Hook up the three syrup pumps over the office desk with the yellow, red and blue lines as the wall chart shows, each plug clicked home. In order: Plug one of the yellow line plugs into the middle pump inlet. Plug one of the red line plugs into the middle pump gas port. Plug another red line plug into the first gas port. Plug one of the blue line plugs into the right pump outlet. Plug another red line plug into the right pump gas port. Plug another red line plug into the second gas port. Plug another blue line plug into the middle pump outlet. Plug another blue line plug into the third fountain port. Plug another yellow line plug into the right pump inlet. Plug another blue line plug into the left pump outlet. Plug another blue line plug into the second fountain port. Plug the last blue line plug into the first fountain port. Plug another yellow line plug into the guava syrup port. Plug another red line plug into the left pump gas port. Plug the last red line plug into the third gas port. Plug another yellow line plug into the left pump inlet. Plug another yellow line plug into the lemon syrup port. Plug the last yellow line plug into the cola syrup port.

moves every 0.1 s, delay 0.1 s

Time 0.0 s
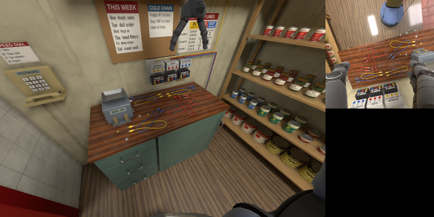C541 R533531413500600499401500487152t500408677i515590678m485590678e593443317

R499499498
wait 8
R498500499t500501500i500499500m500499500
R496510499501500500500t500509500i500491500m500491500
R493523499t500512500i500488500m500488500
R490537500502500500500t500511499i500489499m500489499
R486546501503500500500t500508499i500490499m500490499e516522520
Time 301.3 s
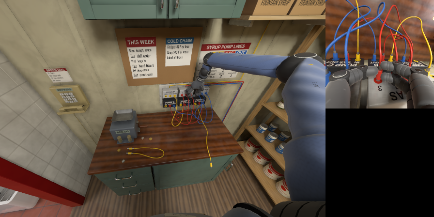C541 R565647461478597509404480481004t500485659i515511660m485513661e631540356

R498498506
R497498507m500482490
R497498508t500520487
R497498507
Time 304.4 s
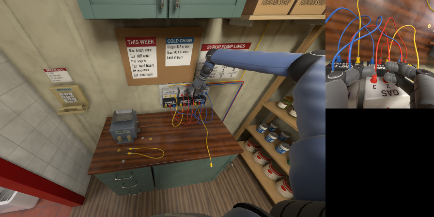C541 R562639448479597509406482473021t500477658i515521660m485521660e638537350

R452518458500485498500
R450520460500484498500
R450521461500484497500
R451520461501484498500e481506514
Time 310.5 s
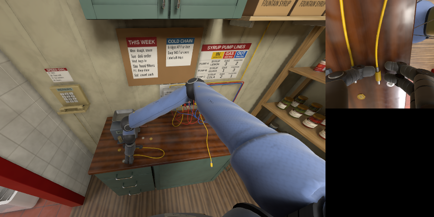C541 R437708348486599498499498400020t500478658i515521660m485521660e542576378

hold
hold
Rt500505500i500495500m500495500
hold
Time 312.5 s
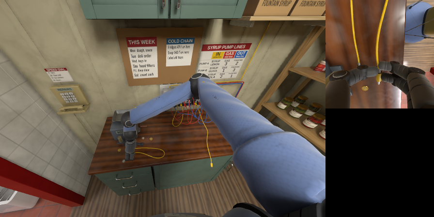C541 R442693348485599498495498400001t500486658i515505658m485514660e550564380

R524441499500510499500t500518488e528461502
R529444499499511499500i500488492
R534446499499511499500e539462497
R539450500499510499500e543463494
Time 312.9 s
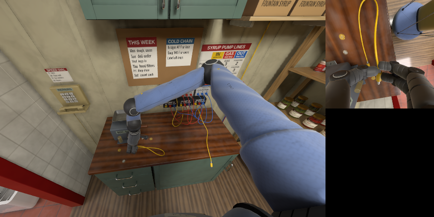C541 R451671348485599500481498402001t500486659i515505659m485513661e561551380

R542452500499510499500e550466492
R546455500499510499500e553469488
R548458501499510499500e557472485
R550461501499511499500e559475481
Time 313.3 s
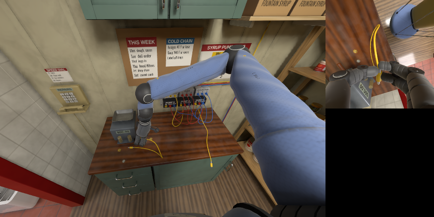C541 R472648349485599503465497406001t500486659i515505659m485513661e587533375

R551462501499511499500e562478478
R552466500498510499500e563480473
R554467501499510499500e565483469
R555469501499511499500e566485464
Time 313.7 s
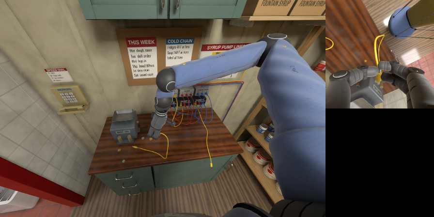C541 R495633350485599504451496413000t500486659i515505658m485513661e613523364

R557471500499511499500e566490460
R558475500499511499500e566495456
R559477500499510499500e565500452
R560479501499510499500e563504448
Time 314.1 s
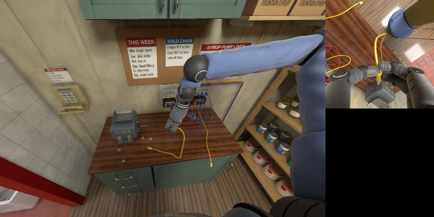C541 R516623351485599506439495421000t500486659i515504658m485513661e634520350

R560481501499511499500e560507445
R560482503499511499500e555512444
R554486512499511499500e545509449
R538495528499511499500e524495467
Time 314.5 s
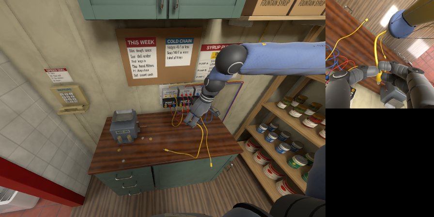C541 R546614353486599507426494433000t500486659i515504658m485513661e663523322

R514505541502510500500e503479487
R486515546509510501500e487478508
R467521544514511501500e478491526
R458523540514511502500e471502536
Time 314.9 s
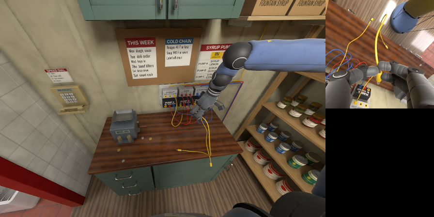C540 R549617369486598513418496443000t500486659i515504658m485513661e661516322

R457522538511511503500e467505539
R457522538509511502500e460506543
R458522538506510501500e453505544
R459523537501510498500e447502544
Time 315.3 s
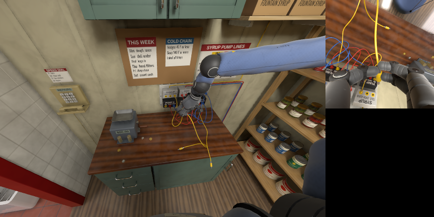C541 R533627386487595530410501457000t500486659i515504658m485513661e644516340

R460522536498510496500t500519487i500488493m500481490e440502543
R460524538495511495500e434507542
R462526540493511494500e432510539
R466531541491511493500e430516536
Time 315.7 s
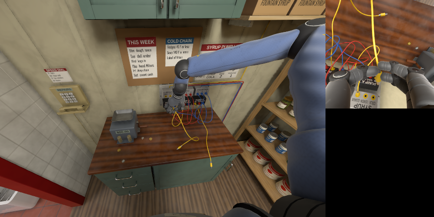C541 R516637403497596528404505472000t500486659i515504658m485512660e617516359

R470535543491510492500e429522532
R476539542495508492500e436526526
R483542541500505493500e442529521
R490545540502502493500
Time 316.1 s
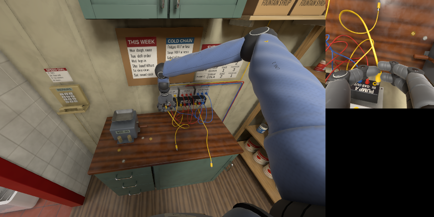C541 R504655423512598514402515485000t500486659i515504658m485512661e582527374

R496545539503500493500
R506539536503500494500
R514530531503500495500e482532506
R512518524
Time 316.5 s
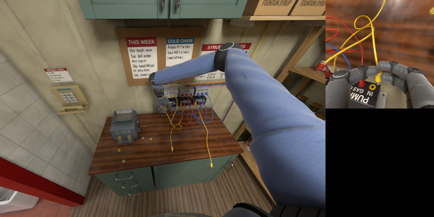C541 R504672438521597515404523487000t500486659i515504658m485512660e570537378

R506508517
R501500509
R499499502
hold
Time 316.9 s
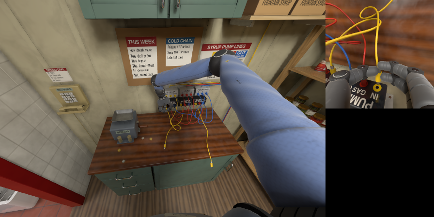C541 R507677446523596517404525487000t500486659i515504658m485512660e567542379

hold
hold
hold
hold
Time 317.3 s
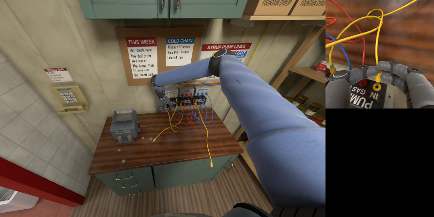C541 R507677447523596517404525487000t500486659i515504658m485512660e567542379

R501498498
hold
hold
hold
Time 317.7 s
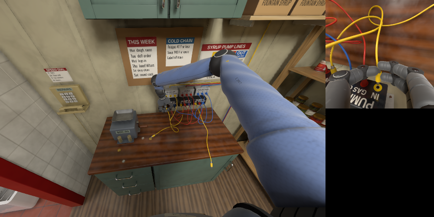C541 R508677446523596518404525487000t500486659i515504658m485512660e568542379

hold
R499498499499500499500
R499498501498500499500
R498497502498500500500
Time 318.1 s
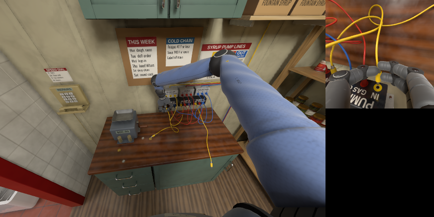C541 R507677447523596516404526487000t500486659i515504659m485512660e566543379

R499497502497500500500
R499497502
R499498503499501499500
R499498503
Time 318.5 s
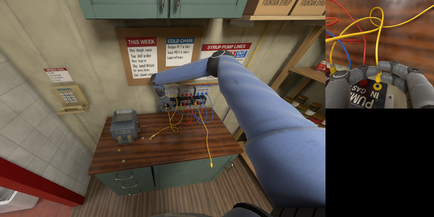C541 R507677448524596513404525486000t500486659i515504659m485512660e564543379

R498498504
R498498504
R499498503
R499498504
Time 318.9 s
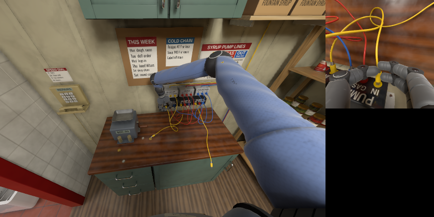C541 R507677450524596513404526486000t500486659i515504659m485512660e563544379

R498498505
R498499506
R499499505
R499498506
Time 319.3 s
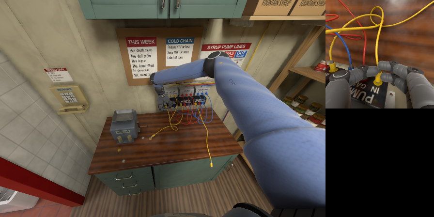C541 R507677452524596512404526486000t500486659i515504659m485512660e561545380

R498498507
R498498507
R499498503
R499498501
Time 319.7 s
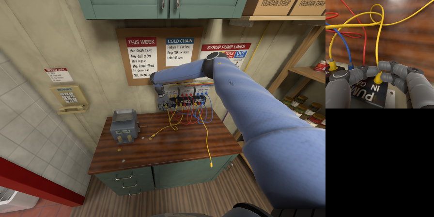C541 R507677454524596513404526486000t500486659i515504659m485512660e560545380

hold
hold
R499498499
hold
